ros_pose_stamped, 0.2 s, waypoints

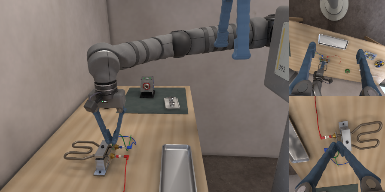R 633 32 938, 1 0 -100, 100 -10 1, 0. L 321 110 1226, 0 0 -100, 0 100 0, 124. Camera 492 621 1322, 5 -92 -38, -100 -3 -5
right_pose: {position: {x: 0.6328, y: 0.0319, z: 0.9383}, orientation: {x: 0.741, y: 0.672, z: 0.003, w: 0.002}}
right_gripper: {position: 0.0000}
left_pose: {position: {x: 0.3207, y: 0.1104, z: 1.2260}, orientation: {x: -0.001, y: 1.000, z: -0.001, w: 0.000}}
left_gripper: {position: 0.1240}

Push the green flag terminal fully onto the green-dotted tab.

right_pose: {position: {x: 0.6312, y: 0.0293, z: 0.9153}, orientation: {x: 0.741, y: 0.671, z: -0.002, w: -0.001}}
left_pose: {position: {x: 0.3218, y: 0.1104, z: 1.2256}, orientation: {x: -0.001, y: 1.000, z: -0.001, w: 0.000}}
